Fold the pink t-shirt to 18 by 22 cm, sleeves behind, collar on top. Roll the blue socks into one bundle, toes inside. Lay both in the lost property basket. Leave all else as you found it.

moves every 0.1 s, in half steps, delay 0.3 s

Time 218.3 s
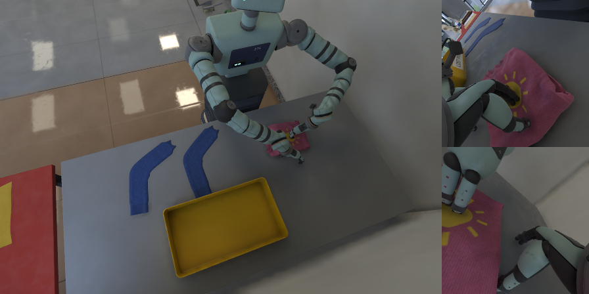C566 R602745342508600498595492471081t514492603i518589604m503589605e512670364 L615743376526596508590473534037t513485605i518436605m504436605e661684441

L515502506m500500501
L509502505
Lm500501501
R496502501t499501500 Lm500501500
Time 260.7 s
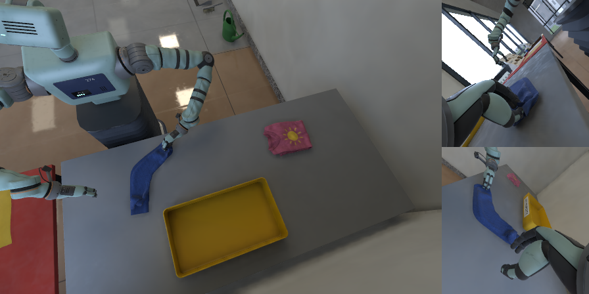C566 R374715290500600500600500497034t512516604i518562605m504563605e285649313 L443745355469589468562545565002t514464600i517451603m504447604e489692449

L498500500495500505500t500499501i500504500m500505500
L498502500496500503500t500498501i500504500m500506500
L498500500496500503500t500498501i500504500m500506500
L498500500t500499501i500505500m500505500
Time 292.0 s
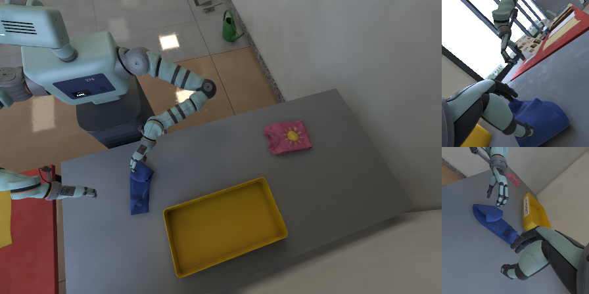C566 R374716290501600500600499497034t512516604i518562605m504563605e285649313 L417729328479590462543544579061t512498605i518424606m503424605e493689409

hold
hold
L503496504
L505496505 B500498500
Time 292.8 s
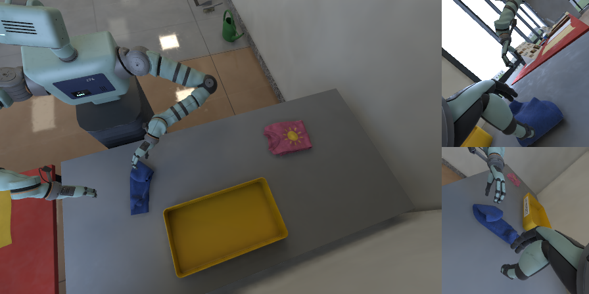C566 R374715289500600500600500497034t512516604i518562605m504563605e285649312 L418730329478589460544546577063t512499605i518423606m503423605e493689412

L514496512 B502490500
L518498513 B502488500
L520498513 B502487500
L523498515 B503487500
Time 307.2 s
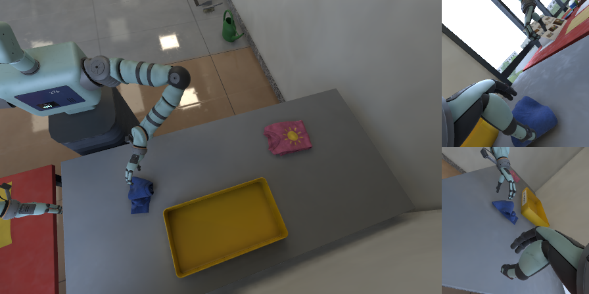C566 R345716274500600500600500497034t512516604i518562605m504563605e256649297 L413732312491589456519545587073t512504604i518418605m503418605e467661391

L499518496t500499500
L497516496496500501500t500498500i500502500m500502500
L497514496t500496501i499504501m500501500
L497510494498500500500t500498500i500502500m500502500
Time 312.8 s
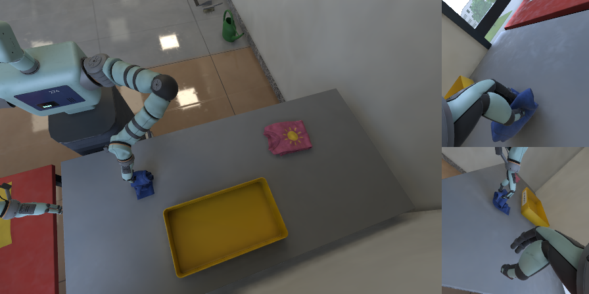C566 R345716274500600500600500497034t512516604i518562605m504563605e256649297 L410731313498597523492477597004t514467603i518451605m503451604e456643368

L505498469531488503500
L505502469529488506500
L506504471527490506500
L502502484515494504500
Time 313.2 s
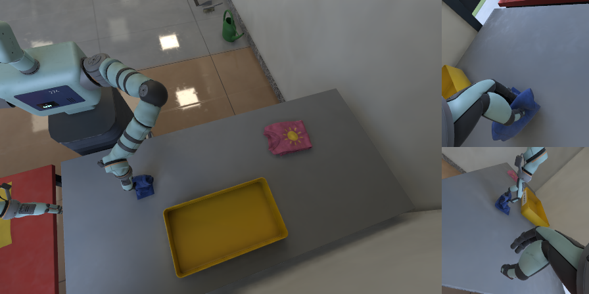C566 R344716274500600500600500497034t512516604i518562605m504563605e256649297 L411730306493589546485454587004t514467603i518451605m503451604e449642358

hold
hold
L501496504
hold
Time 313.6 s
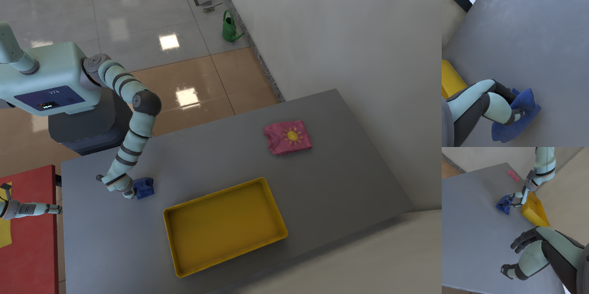C566 R344716274501600500600499497034t512516604i518562605m504563605e256649297 L412731301488582556483443580004t514467603i518451605m503451604e446644353

L500498502502500500500
hold
hold
L498496502
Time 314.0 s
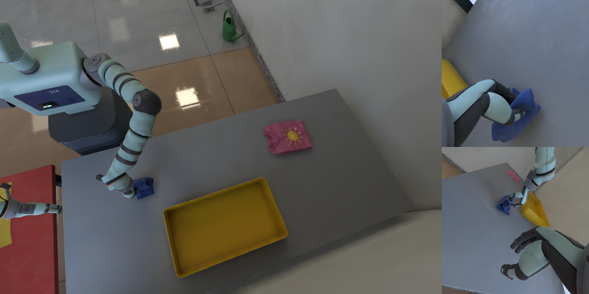C566 R344716274501600500600499497034t512516604i518562605m504563605e256649297 L412731302488582556483443580004t514467603i518451605m503451604e445644353

L500496500
L507500491506496501500
L515504477512490502500
L518506473515488504500
L518508473513490504500
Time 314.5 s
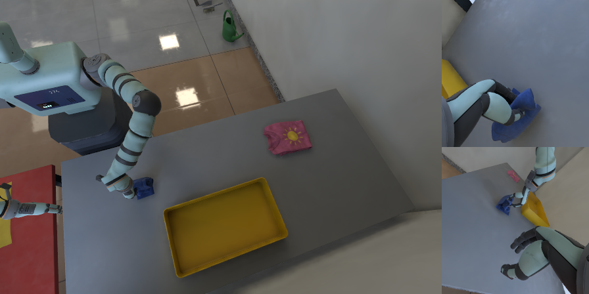C566 R344716274501600500600499497034t512516604i518562605m504563605e256649297 L412731301488581557482442579004t514467603i518451605m503451604e445645353

L519512477509492503500
L517518479506492501500
L515520481504492501500
L514518484502494502500t501489496i500509497m500503499
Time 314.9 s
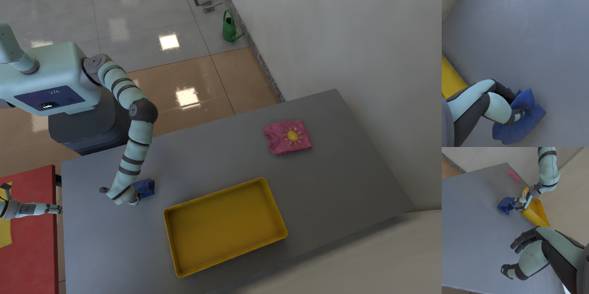C566 R344716274501600500600500497034t512516604i518562605m504563605e256649297 L416733295480574564478433571004t514467603i518451605m503451604e441651347

L510508488496496499500t500492497i500507498m500502499
L505500493487498494500t500493498i500506498e500490502
L502494498483500493500t500496499i499504499m500501500
L500494500481500493500t500501500i499500499m500499500
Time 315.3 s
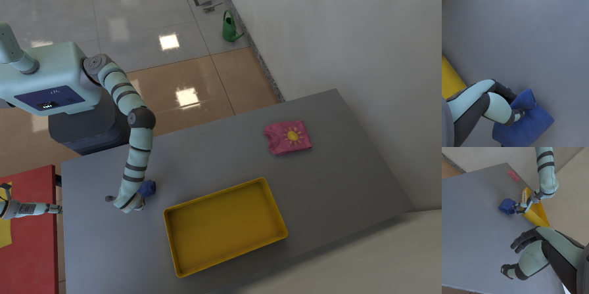C566 R344716274501600500600499497034t512516604i518562605m504563605e256649297 L419737290476573564475432568004t514468603i518451605m503451605e439656344

L500494500483500493500t499510501i500493501m500492501
L502496498483500495500t499505501i500497500m500497500
L502496498479500493500t499510500i500492500m500493500
L502496500474500490500t500503500i500498500m500499500
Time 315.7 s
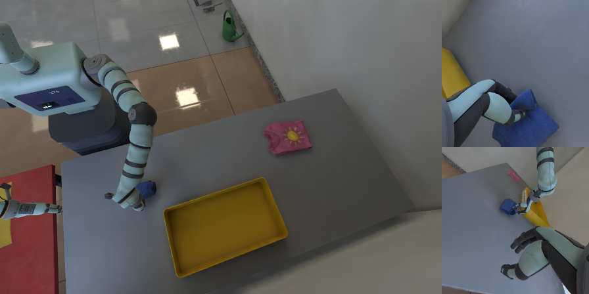C566 R344716274501600500600499497034t512516604i518562605m504563605e256649297 L420737289481582554471443577009t513470604i517449605m503449605e441652347

L500498500472500490500t500507500i500494500m500494500
L500500500472500490500t500502500i500499500m500498500
L500500502472500490500t500507500i500493500m500493500
L500496502472500490500t500501500i500499500m500499500e501484506
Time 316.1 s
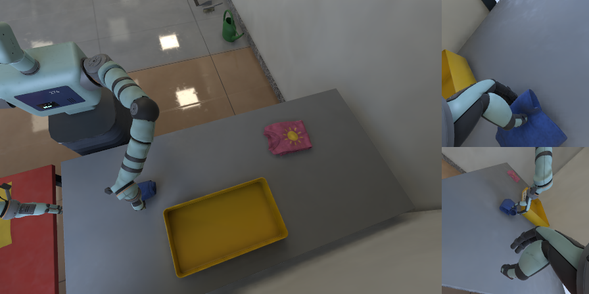C566 R344716274501600500600499497034t512516604i518562605m504563605e256649297 L420737288486590540469457585021t512478604i518444605m503444605e443649349

L499488504478500491500t500506500i500494500m500494500
L497474505483500493500t500502500i500499500m500499500
L497460505485500494500t500507500i500493500m500493500
L497448507487500496500t500502500i500499500m500499500
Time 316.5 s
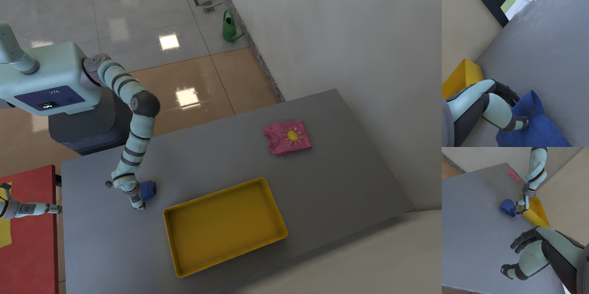C566 R344716274501600500600499497034t512516604i518562605m504563605e256649297 L420737287493598520466479592030t512482604i518439605m503439605e445643352

L499448508487500496500t501506500i500494500m500494500
L499454508487500494500t501501500i500499500m500499500
L498464510487500494500t500507500i500493500m500493500
L496472515487500494500t500501500i500499500m500499500
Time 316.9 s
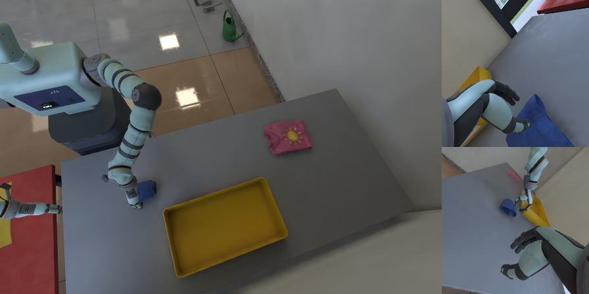C566 R344716274501600500600499497034t512516604i518562605m504563605e256649297 L420729288496599510465489593039t512487604i518435605m503435605e446640356

L495478523487500496500t500507500i500494500m500494500
L495480531485500496500t500502500i500499500m500499500e511494521
L494482537485500494500t500507500i500493500m500493500
L493484544487500494500t500502500i500498500m500498500
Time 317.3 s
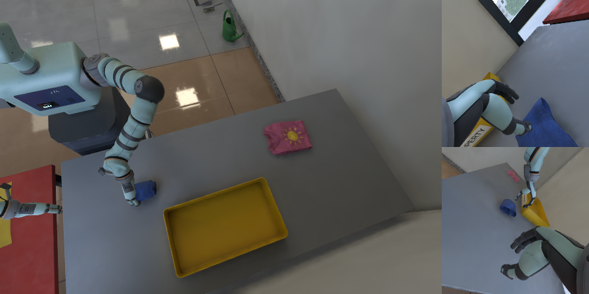C566 R344716274501600500600499497034t512516604i518562605m504563605e256649297 L420722290501600498465502594048t513491604i518430605m503430605e450636362

L493488548487500496500t500507500i500493500m501493500
L493492548487500496500t500510500i500490500m501490500
L493496531t500512499i500490500m500487500
L496496513498500498500t500509499
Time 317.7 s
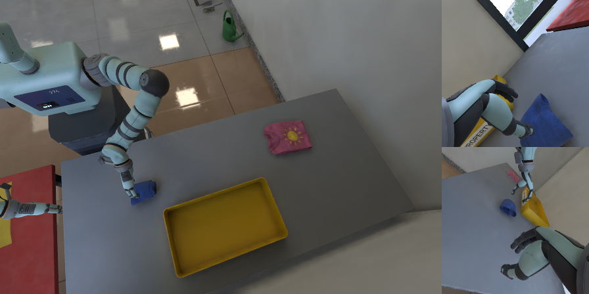C566 R344716274501600500600499497034t512516604i518562605m504563605e256649297 L418718299505599487466514593058t512496605i518425606m503425605e454636368

Li500496499
hold
L500500500
L507512495504500501500t500501500i500498500
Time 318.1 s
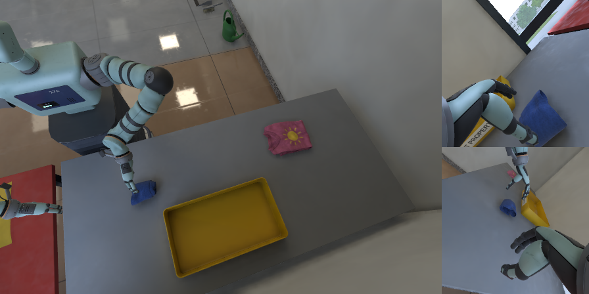C566 R345716274500600500600500497034t512516604i518562605m504563605e256649297 L418718303506598484466518592080t512508604i518415606m503413606e455637370

L517524489507500503500i500499500
L518530485509500503500i500499500m500499500
L516532485509500503500
L513530490509500503500t500501500i500499500m500498500e493512481
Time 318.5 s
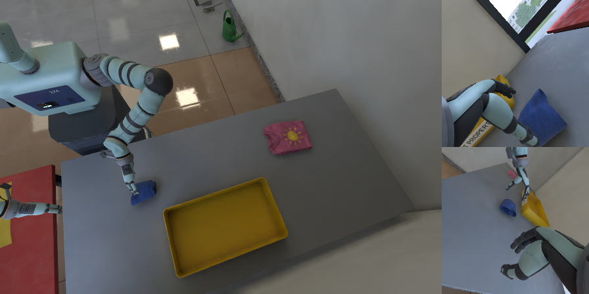C566 R344716274501600500600499497034t512516604i518562605m504563605e256649297 L419721301505599486466515593080t512509604i518412605m503412605e455638370

L507530495507500503500e493512481
L504528499505500503500e496514484
L500530502
L500532502502500500500
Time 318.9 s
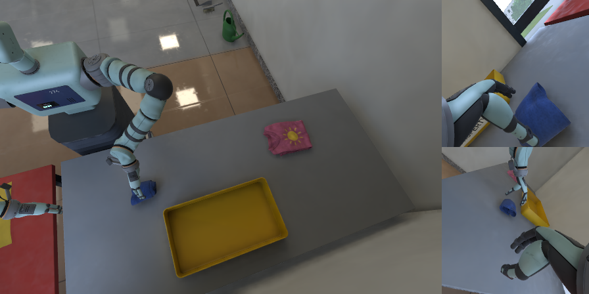C566 R345716274501600500600499497034t512516604i518562605m504563605e256649297 L422729299503600493466508594080t512510603i518412605m503411606e454641366

L500532500502500500500
L498532500
L498530502
L498528502502500500500
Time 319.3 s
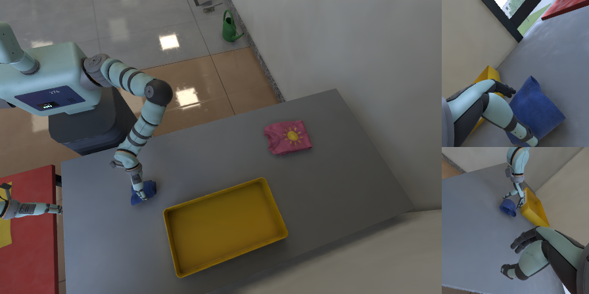C566 R345716274500600500600500497034t512516604i518562605m504563605e256649297 L423735299502600495465505594080t512511603i518412605m503410606e454644364

L500524502502500502500
L500516502
L498508502
L498502502502500500500
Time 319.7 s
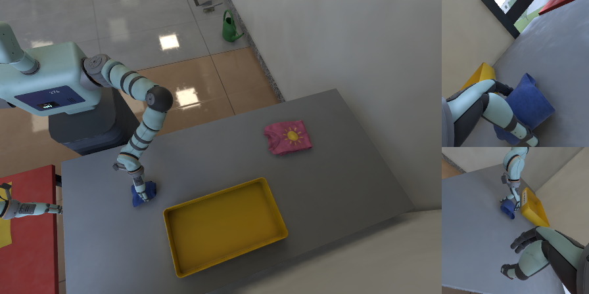C566 R344716274501600500600499497034t512516604i518562605m504563605e256649297 L422743299502600496465504594080t512511603i518412605m503410606e454650361

Li500498499
L498498502500500500500
Lt500497501i500501500m500502500
L500498502t500496501i500501500m500501500
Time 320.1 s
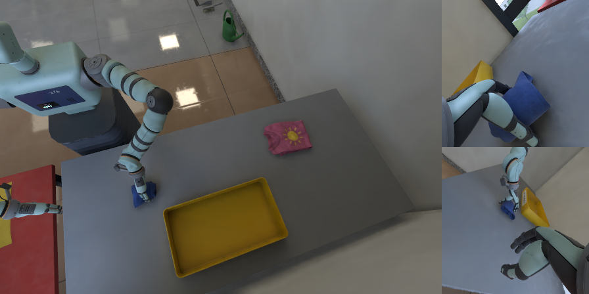C566 R344716274500600500600500497034t512516604i518562605m504563605e256649297 L422745299501600497465503594080t512510603i518412605m503410605e453651360

Lt500492502i500503501m500503500
Lt500487502i500506501m500505500
Lt500489502
Lt500491502i500505501m500504501
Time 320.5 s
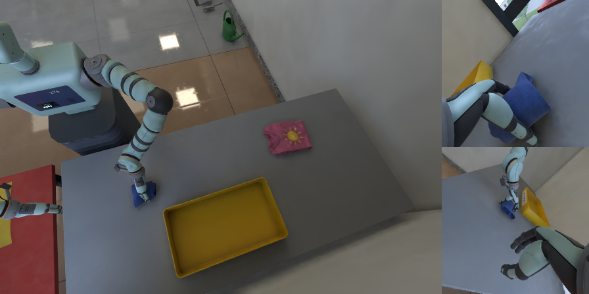C566 R344716274501600500600499497034t512516604i518562605m504563605e256649297 L422745299501600497465503594080t512508604i518416606m503411605e453651361

Lt500494501i500504500m500504500
hold
hold
L498498502i500502500
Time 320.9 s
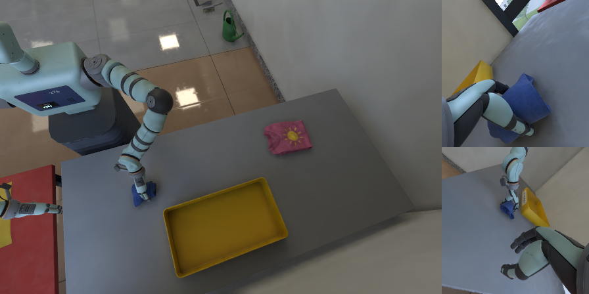C566 R344716274501600500600499497034t512516604i518562605m504563605e256649297 L423745299501600497465503594063t512496607i518422607m503417606e453651361

Lt500498499m500501500
hold
Li500502500
Lt500498500i500503500m500502500
L500496502t501498500m500503500
L500494502t501497500i500503500e495494495
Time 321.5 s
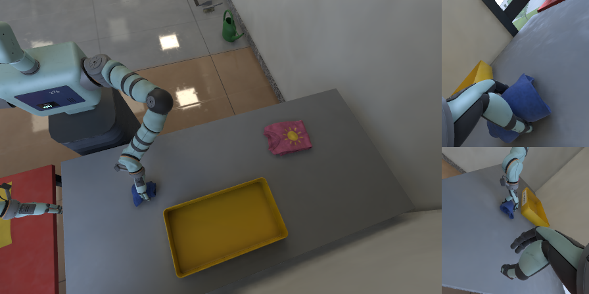C566 R344716274501600500600499497034t512516604i518562605m504563605e256649297 L422745299501600497465503594057t512492606i517425607m503419605e453652360

Lm500502500
L498492502t500497499i500503499m500502500
L498490500m500502500
L500490500t500497499i500503499m500503500
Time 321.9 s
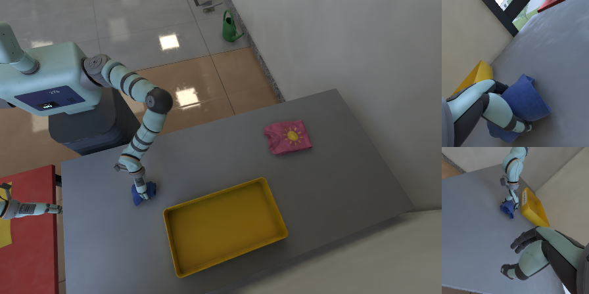C566 R344716274501600500600499497034t512516604i518562605m504563605e256649297 L423745299501600497465503594053t513490606i517427607m503422605e453651360

L500492502t500494498i500506499m500507499
Lt500492498i500508499m500508499
Lt500492498i500508499m500508499
Lt500493499i500507499m500507500
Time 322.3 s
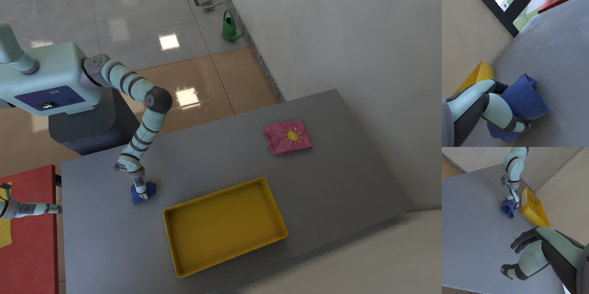C566 R344716274500600500600500497034t512516604i518562605m504563605e256649297 L423743299501600497465503594046t513487605i517431605m503425605e453650361

L498496502t500493499i500506499m500506500
Lt500494500i500506500m500505500
Lt500494500i500505500m500504500
Li500505500m500504500
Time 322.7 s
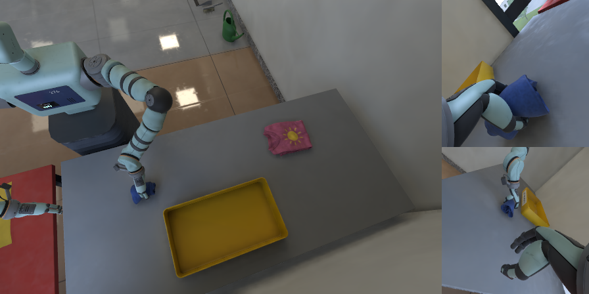C566 R344716274500600500600500497034t512516604i518562605m504563605e256649297 L422743299501600497465503594030t513479603i517439604m503434605e453650361

Lt501494499i500506499m500505500
Lt501494499i500506499m500505500
Lt501494498
Lt500494498i500505499m500504499
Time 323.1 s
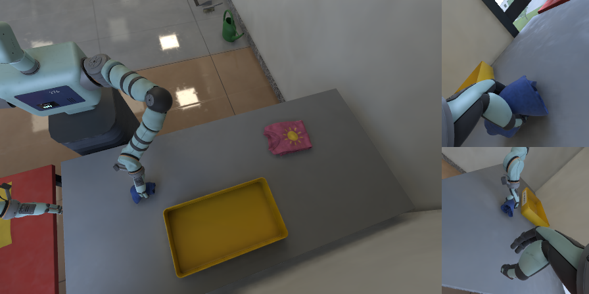C566 R344716274500600500600500497034t512516604i518562605m504563605e256649297 L422743299501600497465503594022t513476604i517443605m503439605e453650361

Li500505499
Lt500495499
hold
Lt500496500i500503500m500501500
Lt500497500
L500492502t500498500i500502500
L500478502t500499500m500501500
L498464502t500499500i500502500
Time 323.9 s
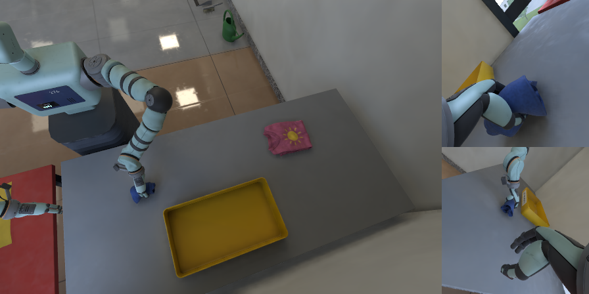C566 R344716274500600500600500497034t512516604i518562605m504563605e256649297 L422743299501600497465503594017t513474604i518445605m503443605e453650361

L498458500t501500500i500501500
L498456502m500501500
L500456502
L500458502t499500500i500501500e495470509
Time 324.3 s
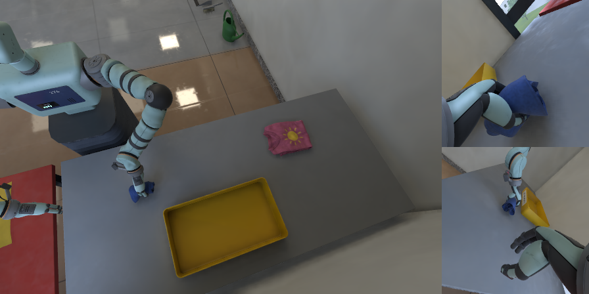C566 R345716274500600500600500497034t512516604i518562605m504563605e256649297 L422737299501600497465503594019t513475604i518445605m503443605e454645363

L498458502
L498460502
L498476502t500499500i500501500
hold
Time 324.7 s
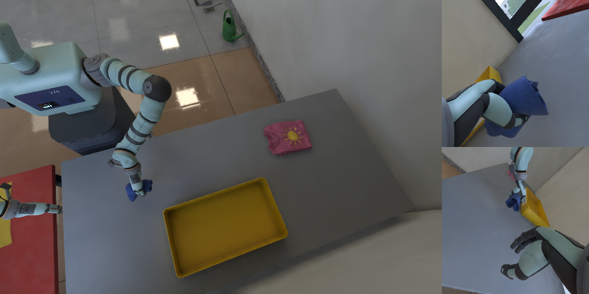C566 R345716274500600500600500497034t512516604i518562605m504563605e256649297 L422728299501600497465503594020t513477604i518445605m503443605e453639366

hold
hold
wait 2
L500496502
hold
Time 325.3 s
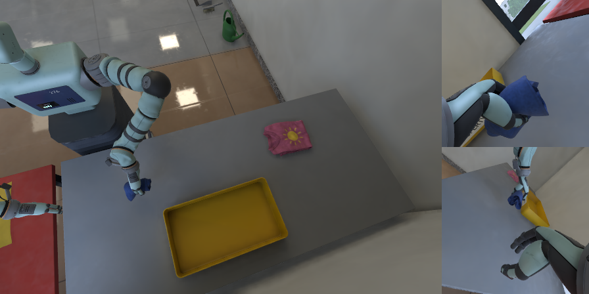C566 R344716274501600500600499497034t512516604i518562605m504563605e256649297 L423726299501600497465503594021t513477605i518445606m503443605e453637367

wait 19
B500505500
B500514500
B500523500
L509500505 B500531500
B500540500
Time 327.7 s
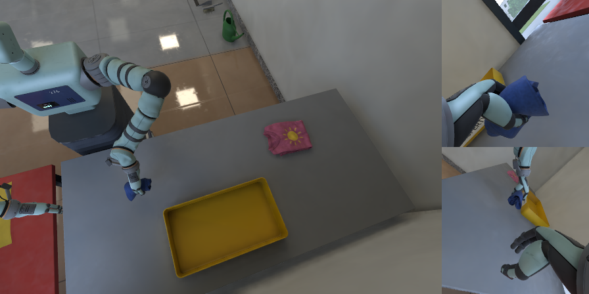C566 R345716274501600500600499497034t512516604i518562605m504563605e257649297 L423725299502600497465503594021t513477605i518445606m503443605e454637367

B500547500
B500553500
B501559501
B501563501
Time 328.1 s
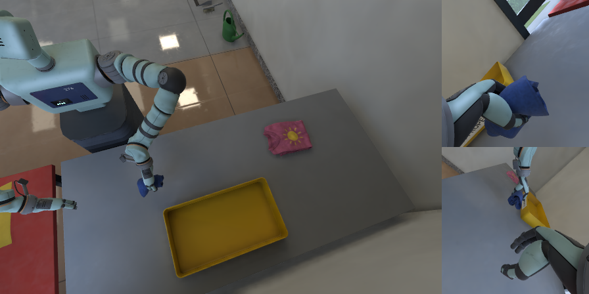C566 R363716280501600500600499497034t512516604i518562605m504563605e274649303 L441726305501600497465503594021t513477605i518445606m503443605e472637373

B500566500
B500568500
B500568500
B500568500
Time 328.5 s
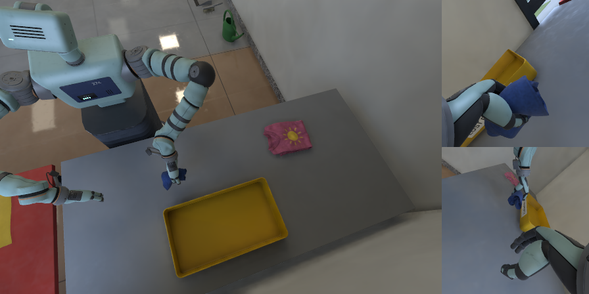C566 R389716288501600500600499497034t512516604i518562605m504563605e300649311 L467726313501600497465503594021t513477605i518445606m503443605e498637381

B500566500
B500563501
B500559501
B501554500
